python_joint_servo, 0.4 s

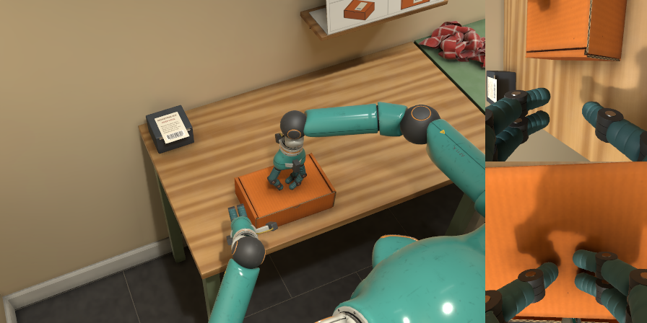R joints 98 28 -85 63 97 -76 151, 554 -10 92, 1 6 -100, -10 -99 -6, 13, tips 0 -16 145, 12 14 146, -12 15 146. L joints 26 41 -18 130 29 -75 36, 489 170 121, 72 -29 -63, -64 8 -76, 28, tips 0 23 145, 12 -22 146, -12 -22 146. Torso joints 473. Base. Camera -251 552 1364, 57 -30 -77, -49 -87 -2
right.servo_j([1.714, 0.481, -1.487, 1.107, 1.697, -1.321, 2.635])
right.gripper.move(0.013)
right.move_thumb(0.000, -0.016, 0.145)
right.move_index(0.012, 0.014, 0.146)
right.move_middle(-0.012, 0.015, 0.146)
left.servo_j([0.461, 0.713, -0.310, 2.274, 0.504, -1.307, 0.633])
left.gripper.move(0.028)
left.move_thumb(0.000, 0.023, 0.145)
left.move_index(0.012, -0.022, 0.146)
left.move_middle(-0.012, -0.022, 0.146)
torso.move(0.473)
base.move(0.000, 0.000, 0.000)

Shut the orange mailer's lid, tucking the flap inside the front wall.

right.servo_j([1.728, 0.543, -1.481, 1.173, 1.694, -1.356, 2.645])
right.gripper.move(0.018)
right.move_index(0.012, 0.015, 0.146)
right.move_middle(-0.012, 0.020, 0.148)
left.servo_j([0.490, 0.526, -0.333, 1.928, 0.033, -0.911, 0.619])
